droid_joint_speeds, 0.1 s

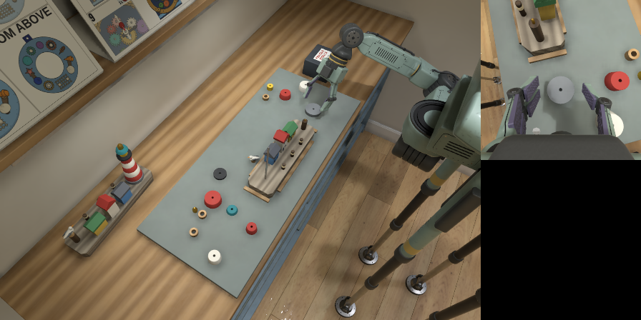R joints 96 76 -73 118 109 -94 -52, 583 -165 70, 12 47 -87, 97 -25 0, 76. Torso joints 619. Base. Camera 320 730 977, 32 -48 -82, -84 -54 -1

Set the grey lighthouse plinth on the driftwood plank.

[0.02, -0.03, 0.00, 0.01, 0.02, 0.00, -0.01, 0.36, 0.000, 0.000, 0.000, 0.00]
